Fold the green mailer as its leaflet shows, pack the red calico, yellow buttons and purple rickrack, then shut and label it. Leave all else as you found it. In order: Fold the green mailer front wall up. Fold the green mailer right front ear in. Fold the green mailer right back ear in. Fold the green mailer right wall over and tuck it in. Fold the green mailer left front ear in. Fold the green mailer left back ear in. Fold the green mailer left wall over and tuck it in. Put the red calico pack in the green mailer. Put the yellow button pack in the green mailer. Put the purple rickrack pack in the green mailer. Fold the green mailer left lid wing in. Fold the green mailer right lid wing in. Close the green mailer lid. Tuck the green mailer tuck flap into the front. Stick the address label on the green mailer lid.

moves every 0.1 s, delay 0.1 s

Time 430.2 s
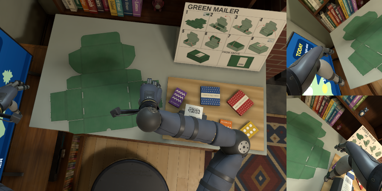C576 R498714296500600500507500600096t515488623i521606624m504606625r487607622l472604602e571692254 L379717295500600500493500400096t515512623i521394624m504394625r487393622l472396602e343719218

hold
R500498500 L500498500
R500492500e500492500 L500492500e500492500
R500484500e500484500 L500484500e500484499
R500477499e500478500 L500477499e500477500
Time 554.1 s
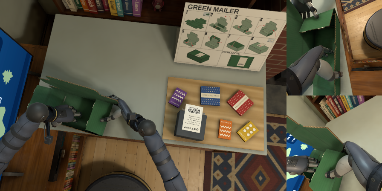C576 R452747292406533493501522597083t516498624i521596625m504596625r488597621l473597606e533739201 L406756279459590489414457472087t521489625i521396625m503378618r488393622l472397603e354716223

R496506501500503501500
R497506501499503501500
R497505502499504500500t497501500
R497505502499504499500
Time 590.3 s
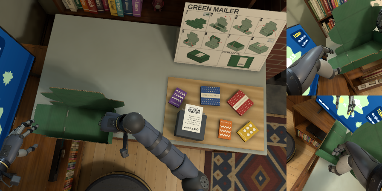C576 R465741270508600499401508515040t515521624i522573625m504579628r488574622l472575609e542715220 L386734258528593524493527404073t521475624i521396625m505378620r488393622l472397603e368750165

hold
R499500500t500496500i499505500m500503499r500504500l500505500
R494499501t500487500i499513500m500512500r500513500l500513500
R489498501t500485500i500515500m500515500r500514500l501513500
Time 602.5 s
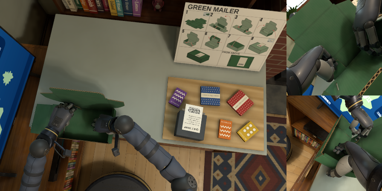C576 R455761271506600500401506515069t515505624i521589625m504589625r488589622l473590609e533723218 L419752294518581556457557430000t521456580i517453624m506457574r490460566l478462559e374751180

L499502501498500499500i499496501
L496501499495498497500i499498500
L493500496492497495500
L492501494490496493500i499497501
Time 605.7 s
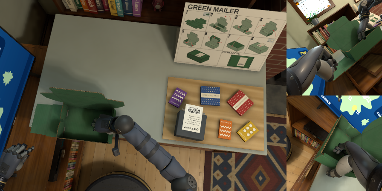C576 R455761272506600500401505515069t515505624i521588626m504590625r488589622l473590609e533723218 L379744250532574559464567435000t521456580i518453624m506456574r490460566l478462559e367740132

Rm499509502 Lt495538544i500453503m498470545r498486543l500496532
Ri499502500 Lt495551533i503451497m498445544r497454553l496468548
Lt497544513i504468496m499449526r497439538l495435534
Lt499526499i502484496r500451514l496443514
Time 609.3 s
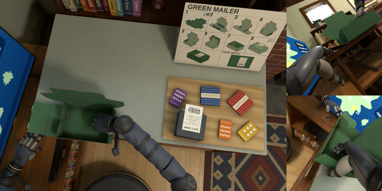C576 R455761272505600500401505515068t515505624i521588626m504589625r488589622l473590609e533723218 L374774260542561567468579448096t516512623i521394624m504395626r487394622l472395602e376750148

L498479501489500507500e466482487
L499479502489500507500m500498499
L500479502489501507500
L501479503489501507500m500497499
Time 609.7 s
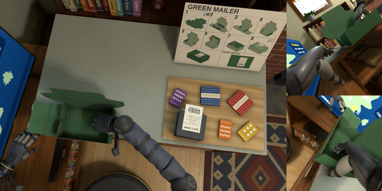C576 R454761272506600501401505515068t515505624i521588626m504589625r488589622l473590609e533723218 L373765259535575556460566436096t516512623i521394624m504395625r487393622l472395602e362743143

L501479503489501507500
Rm499509501 L503479503489501507500
Ri501500499 L506477505489503506500
L509476506489504506500m500499500
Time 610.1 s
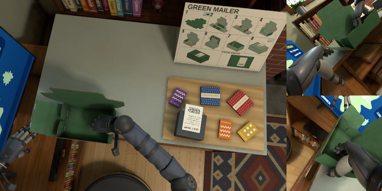C576 R454761272506600501401505515068t515505624i521588626m504589625r488589622l473590609e533723218 L374757259527586542453550428096t516512623i521394624m504393625r487393622l472395602e346732144

L510475507489505507500
Rm499509502 L511476507490505507500
Ri500499501 L513477507491506506500m500501501
L515479508493508505500
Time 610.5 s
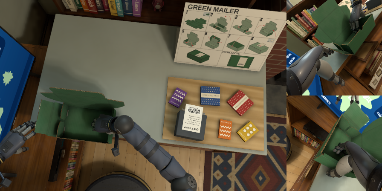C576 R455761272506600501401506515069t515505624i522589625m504589625r488589622l473590609e533723218 L378747261522593529444536425096t516512623i521395624m504392625r487393622l472395602e333721155

L518481510494510505500i501498499
L519484511495510504500m500501500
L518486511496510503500
Rm499509502 L513490508497508502500
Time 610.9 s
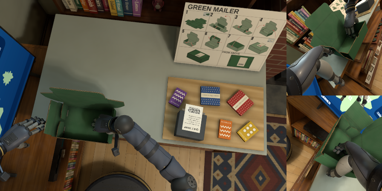C576 R455761272506600500401506515069t515505624i521589625m504589625r488589622l473590609e533723218 L385739264517597518433524430096t516512623i521398625m504393626r487393622l472395602e326712170

L506495504i501494498
Li501493498
Li501492497
hold
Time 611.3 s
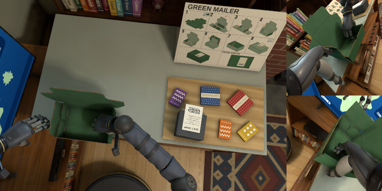C576 R455761272506600500401505515069t515505624i521588625m504589625r488589622l473590609e533723218 L388736265516598514427521435096t516512623i521395624m504394626r487393622l472395602e324708176

hold
Ri499500500
hold
Li500499500
Li501500500
Rm500509502
Li500501501
hold
Li500502501
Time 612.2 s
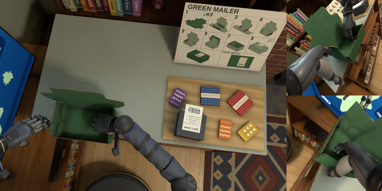C576 R455761272506600500401505515069t515505624i521588625m504589625r488589622l473590609e533723218 L388736265516598514428522435096t516512623i521392623m504394626r487393622l472395602e324708176

hold
hold
Le502504501
Le510519501
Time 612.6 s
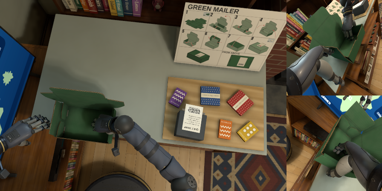C576 R455761272506600500401505515069t515505624i521588625m504589625r488589622l473590609e533723218 L388736265516598514428522435096t516512623i521394624m504394626r487393622l472395602e324708176

Le519533502
Rm501509502 Le524537503
Le526535505
Le527533506
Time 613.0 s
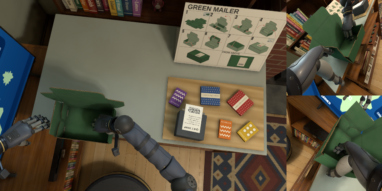C576 R455761272506600500401505515069t515505624i521588625m504589625r488589622l473590609e533723218 L388736265516598514428522435096t516512623i521394624m504394626r487393622l472395602e331720176

Le529532508
Ri500500501 Le531529509
Le532526511
Le522516508
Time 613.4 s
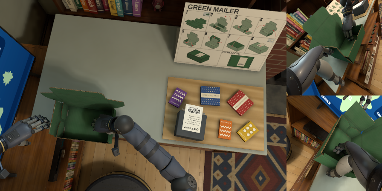C576 R455761272506600501401505515069t515505624i521589625m504589625r488589622l473590609e533723218 L388736265517598514428522435096t516512623i521394624m504394626r487393622l472395602e343734179

hold
Rm500508502
Ri499500500
hold
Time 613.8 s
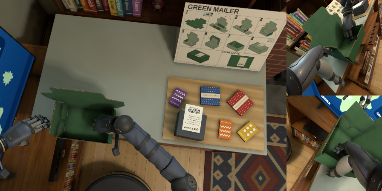C576 R455761272505600500401505515069t515505624i521589626m504589626r488589622l473590609e533723218 L388736265516598514428522435096t516512623i521394624m504394626r487393622l472395602e349738181

Ri499500499 L501502502
L503504503501502498500
Rm500508501 L504506503503503496500
Rm499508501 L505507503504504495500
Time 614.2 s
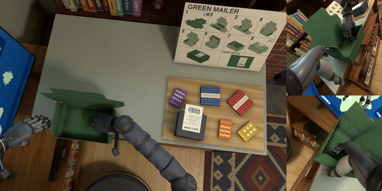C576 R455761272506600501401505515069t515505624i520588625m505589626r488589622l473590609e533723218 L389737265518597515427524436096t516512623i521394624m504394626r487393622l472395602e349738181

Ri501500500 L506506503504504495500
L504505502503503497500
hold
hold
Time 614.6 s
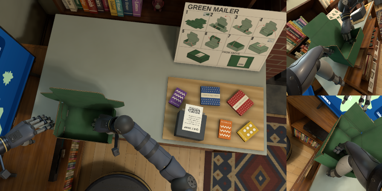C576 R455761272506600501401506515069t515505624i520588625m504589625r488589622l473590609e533723218 L391738266525595519426531441096t516512623i521394624m504394626r487393622l472395602e352741178

hold
L503503508500506500500t499488501i500507501m500507499r500508500l500505503
L505505513500512499500t499484501i500511501m500512499r500512500l500509505
Ri502500501 L506506513501514498500t500485501i500512501m500512500
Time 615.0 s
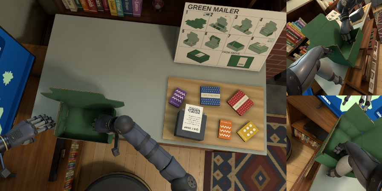C576 R455761272506600501401506515069t515505624i520589625m504589625r488589622l473590609e533723218 L392739267526595518422532446093t515506624i520399625m504397625r487397622l472398603e352740179

L507507510501514498500t500488500i501511500m500513500r500511500l501510504
Rm498508502 L507508509501515498500t500494500i501511500m500513501r500511500l501510503
L507509509500515498500t500494500i501510500m500511500r500511500l501509502
Rm498507502 L507510508500514498500t500495500i501504500m500505500r500504500l500507501
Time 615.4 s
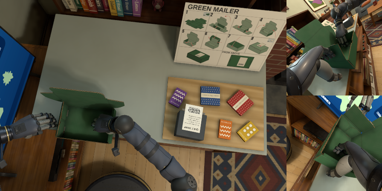C576 R455761272506600500401505515069t515505624i521589626m504589625r488589622l473590609e533723218 L395741271532594515415535461065t515493624i520413625m504412625r487410622l473409608e352738188

L508510508500514498500i501500500m500501500r500504500
Ri502501500 L508509508500513498500t500488499i501503500m500502500
L508509508500512498500t501482498i500507499m500505499
L508509507500511498500t500501500i500497500m500501500
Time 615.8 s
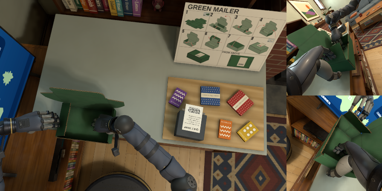C576 R455761272506600501401505515069t515505624i521588626m504589626r488589622l473590609e533723218 L398743273538592508410539479053t515487624i521421625m504417625r487417622l473416609e354737196

L507509506500510499500
L506508505500508500500i500492501
L507507505500507500500i500491501
Ri500501499 L507506504500506500500i500493501
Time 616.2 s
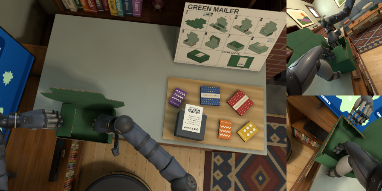C576 R454761272506600501401505515068t515505624i522588626m504589625r488589622l473590609e533723218 L400745275541591503409541493051t515486624i521422625m504419625r487417622l473416609e356735202

L506505504500505501500
L505505503499504501500i500502500
Ri499500500 L506505503499504501500i500503500
L509505503500503501500i500503500
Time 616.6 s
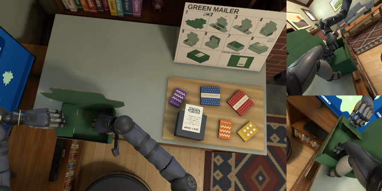C576 R454761272506600501401505515069t515505624i522589625m504589625r488589622l473590609e533723218 L403746275541591500409541501055t515487624i521415626m504420625r487417622l473416609e358734205

L512506502500503503500m500498501
L512507501500502504500m500498501
Rm499508501 L509510501500502505500
Rm500508501 L506512502500502505500
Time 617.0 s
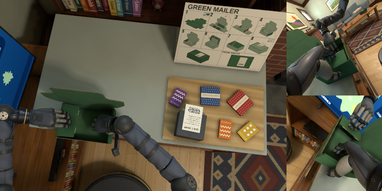C576 R455761272506600501401505515069t515505624i521589625m504589625r488589622l473590609e533723218 L407748276538592498408538505054t515487624i521418626m504418625r487417622l473416609e360734207

L503512503500502506500
L501512502500501506500
Ri500499501m500507502 L499511502500500506500
L499508501m500501500
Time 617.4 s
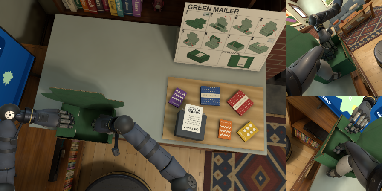C576 R455761272506600500401506515069t515505624i521589625m504589625r488589622l473590609e533723218 L409753276530595498405530508055t515487624i521418626m504417626r487417622l473416609e361734208

Li500501500
hold
Lm500502500
L500502502499500501500t500496500i500500499m500501500r500504500l500503500
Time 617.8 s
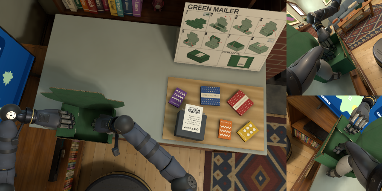C576 R455761272505600500401505515069t515505624i521589626m504589625r488589622l473590609e533723218 L408754276528596498404528508055t515487624i521418626m504417626r487417622l473416609e360734208

Ri500498500 L501504501500500503500t500495500i500500499r500505500l500504500
L502505501500500506500i500499500r500505500l500504500
L501507501500500507500t501500500i500501501l500503500
Rm500507502 L499508501500500506500t501493499i500504500m500503499r500501500
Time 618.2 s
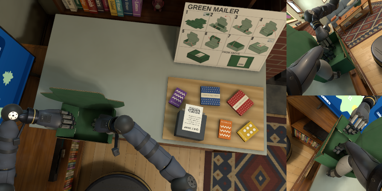C576 R455761272506600500401505515069t515505624i521589625m504589625r488589622l473590609e533723218 L409755275524597498403524508052t515485624i521418625m504418625r487421622l473420609e360734209

L498509501500500506500i500505500
Ri499498500 L497508502500500507500i500504500r500501500l500501500
L497507502500500507500t500495500i500504500m500502500r500502500l500502500
L497506502500500506500i500504500m500503501r500503499l500503500
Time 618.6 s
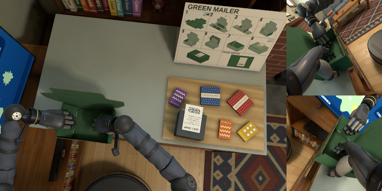C576 R454761272506600500401505515069t515505624i521589625m504589625r488589622l473590609e533723218 L408757276515599499401515508045t516480624i521421625m504420624r487422622l472422609e360733209

L497505502500500506500t500496500i500504500r500501500
L497503502500500506500t500496500i500504500m500503500r500501500l500503500
L497503501500500506500t500496500i500504500m500503500l500503500
L497503501500500506500i500505500m500503500l500503500
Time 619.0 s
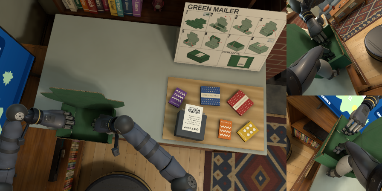C576 R454761272506600501401505515069t515505624i521588625m504589625r488589622l473590609e533723218 L406758276505600499400505508036t516475624i521424625m504423625r487424622l472425609e359732210

L496502502t500497500m500504500r500501500l500503500
Lt500497499i500505499l500503500
Lt500497499i500505499m500504499l500503500
R500501501500500500500 Lt500497499i500506499m500504499r500501500
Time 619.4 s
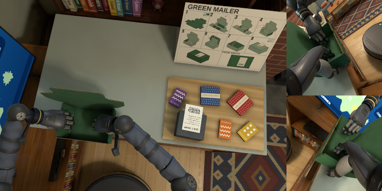C576 R454761272506600501401505515069t515505624i521588625m504589625r488589622l473590609e533723218 L405759276501600499400501508030t516471623i521427625m504426625r487425622l472429609e359732210

Lt500497499
R499502501i500501500 Lt500496499i500505499r500501500l500501500
Rm500502500 Lt500494499m500502500r500502500
Rm500501500 Lt500493499i500505500m500502500
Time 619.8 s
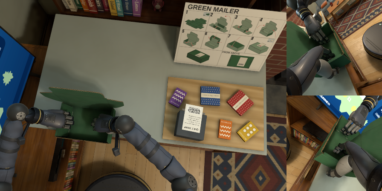C576 R454761272504600501401504515070t515505624i520588625m504593627r488589622l473590609e533723217 L405759276501600499400501508026t516470623i521430625m504428625r487425622l472431609e358732210

Rm500500499 Lt500492498i500505499m500503500l500501500
Lt501490497i500506499m500504499r500502500l500502500
R501507499498500497500m500499500 L502501500t501489497i500508498
R502512498497500495500m500498500 L502500499501500501500t501488497m500504499r500502500
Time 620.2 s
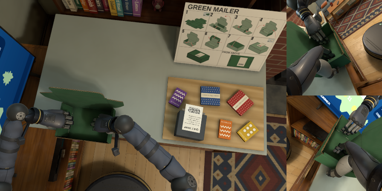C576 R454761272505600501401505515070t515505624i520588625m504593626r488589622l473590609e533723217 L405759276501600499400501508024t516469623i521431625m504429625r487427622l472432609e358732210

R503514498497500495500i501500500m500498501 L501500499t501486496i500508498m500504499r500502500
Ri501501500m500497501 L498500500t501484495i500508498m500504499r500503499l500501500
L497499501t502483494i500509498m500505499
Rm500496502 L496498501t502482494i499510498r500503500
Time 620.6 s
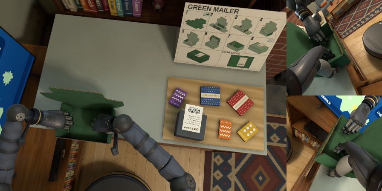C576 R454761272506600500401506515070t515505624i520588625m504592625r488589622l473590609e532722218 L405759276500600500400500508022t515468623i521432625m504430625r487430621l472433609e358732210

L496497501i499511498m500506499r500502500
Rm500495502 L496497501t502482494i499513497m501507498l501501500
Ri501502501 L497497502500500500500t503481493i500515496m501509497r501504499l501502500
Rm500494502 L497497502t503481493i500517495m501510497
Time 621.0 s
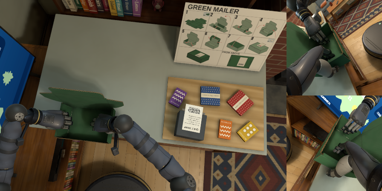C576 R454761272505600500401505515070t515505624i521588625m504592625r488589622l473590609e532723218 L404758276500600500400500508020t516465623i521431626m504430626r487430622l472433610e358731210

Rm500493502 Lt503480492m500511497
Ri502502500 Lt502479492i499518495r500504499l500502499
Ri502503500m500492501 Lt502478491l499503499
Rt500503500i501502500m500497501 Lt502478490i499516495m500508497r500503499
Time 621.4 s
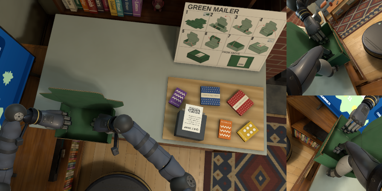C576 R454761272505600500401505514069t515505624i521587626m504591625r488589622l473590609e532723218 L403758276500600500400500508013t516463622i521435625m504434625r488433621l473435609e357731210

Rt500507500i500499500m500498500r500496500l500497500 Lt503477490i500516495m500508497r500502500
Rt500510500i500498500m500497500 Lt503477490m500508498r500502500l500502500
Rt500506500m500498500 L501497501t503477489i499514495l501501500
Ri500497500m500496500r500496500l499499499 L501496501t503475488i499514495m501506499r500502500
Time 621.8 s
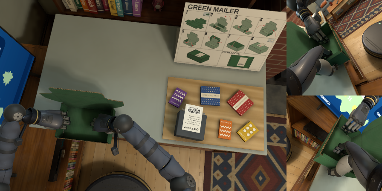C576 R454761272505600500401505514063t515511624i521587625m504591625r488585622l474584610e532723218 L403758276500600500400500508005t516459622i522440624m504439624r488436621l472438609e357731210

Rl499500499 L500496501t503474486i499516494m501507497r500502500l501501500
Rt500499500l499501498 L499496502t503473486m501508497r500502500l500501500
Ri500498500 Lt503473486i499517494m500509497r500503500
Li499518493
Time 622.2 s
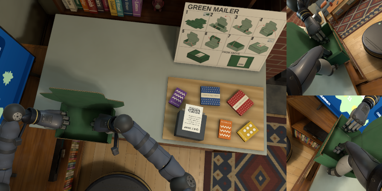C576 R454761272505600499401505514063t515511624i521587625m504591624r488582622l473582611e532723218 L402758276500600500400500508004t516458622i521440625m505439624r488437621l473437609e357731210

Rt500499500m500497501
Lt503472485i498519492m500510496r500503499l500502500
hold
Ri500498501 L500499501500500503500
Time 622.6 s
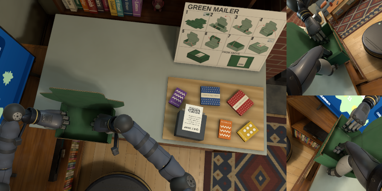C576 R454761272505600499401505515064t515510624i520587625m504591624r488582622l473584609e532723218 L403757276500600500400500508004t516458622i521440625m504439625r488438621l472438609e357731210

L500501501500500506500
L501502501501500508500
Rt500499500 L501502501501499509500
L501502501501499509500
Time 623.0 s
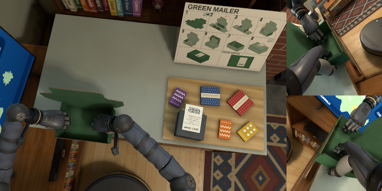C576 R454761272505600499401505515065t515510624i520588625m504591625r488582622l473584609e532723218 L403758276492600501401492509004t516459623i519441625m504440625r488439621l472439609e357730211

L500502501501499509500
Ri501498500 L500503501501500509500
L500503501500500509500
L500503501500499509500
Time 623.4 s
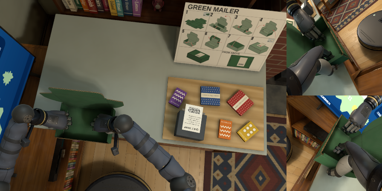C576 R454761272505600500401505515066t515509624i520588625m504591624r488582622l473584609e532723218 L403758276480598503402479508004t516459623i519441625m504440624r488439621l472439609e357729213

L500503501500499509500
L499503501500500507500t504469483i501517493m501508497l500501500
L499503501500500504500
hold
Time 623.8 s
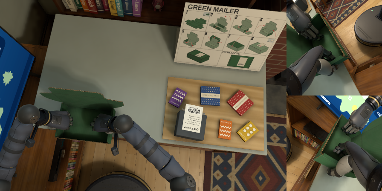C576 R454761272505600500401505515066t515509624i520588625m504591624r488582622l473584609e532723218 L403758276471596504405470508005t516460623i520441625m504440624r488440620l472440609e358728215

hold
R504498498
R503480499t500497500i500501501m500499501r500503501l500503500
R500459501t500489500i500507501m500507501r500513501l500510498
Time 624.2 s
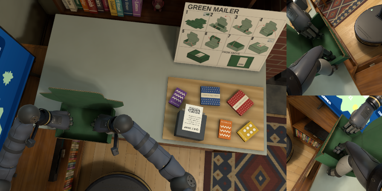C576 R455760271508600498401508515064t515509624i521586625m504589625r488582622l473584609e532722218 L403758276470595504405470508005t516460623i521441624m504440624r488440620l472440609e359728215

R498446501t500481499i500516500m500516500r500521500l499518494
R501443500500502499500t500482499i500516499m500516500l500515495
R507447501500504499500i500511498r500512499
R522462501500510500500r500506499
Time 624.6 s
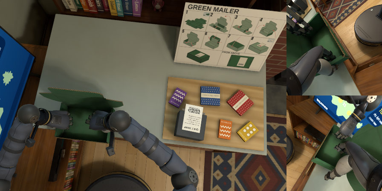C576 R455738272509600498402509517096t515489623i521604625m504605626r488602622l472602604e532714224 L403758276470595504405470508005t516460623i521441624m504440624r488440620l472440609e358728215

R536479501500516500500l500502499 L500503501
R544492502501519501500 L505502508500501501500
R545497502501519501500 L510502517500503501500
R544500502501519501500 L514502523499505501500
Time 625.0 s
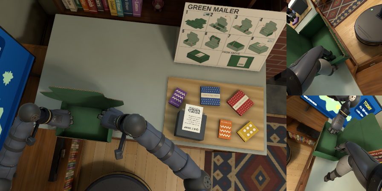C576 R470730272508600498408508539096t515488623i521604625m504606626r488607621l472604602e543711221 L404758278471595504405470509005t516460623i521441624m504440624r488440620l472440609e359728216

R544500502501519501500 L515502525500505501500
R544500502501520500500 L515501526500505501500
R544500501501520500500 L515501526500505501500
R544500501501519501500 L515501526500505500500
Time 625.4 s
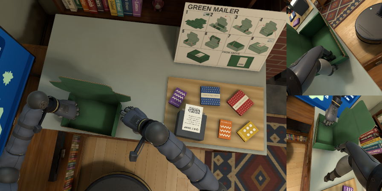C576 R489729273506600497423506564096t515488623i521604625m504606626r488607621l472604602e557712212 L410758289471595506406470516005t516461623i521442624m504440624r488440620l472440609e368725225

R545499501501519501500 L515501525501505500500
R545499501501519501500 L514501524501504501500i499516494m500507498l500501500
R544499502501519500500 L512500521501504501500
R544500502501519500500 L507500513
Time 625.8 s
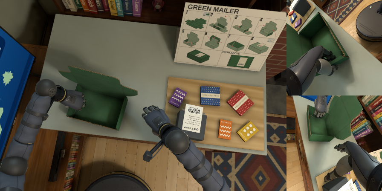C576 R508729273504600498444504583096t515488623i521604625m504606626r488607621l472604602e568712201 L416758299472596508407471523005t517460623i522441624m504440624r488440620l472441609e377719233

R544500501501519500500
R543499500501519501500
R543499501501520501500e517491479
R544500502501520500500
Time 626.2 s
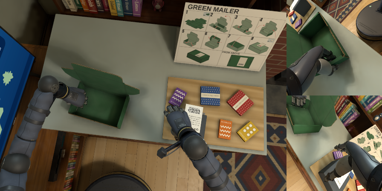C576 R526728273502600499470502595096t515488623i521604625m504606626r488607621l472604602e575710191 L417758302472596509407471524005t517460623i522441625m504440624r488440620l472441609e380717236

R545501504501519500500
R545502505500519500500
R545503505500519500500
R545504506500519499500
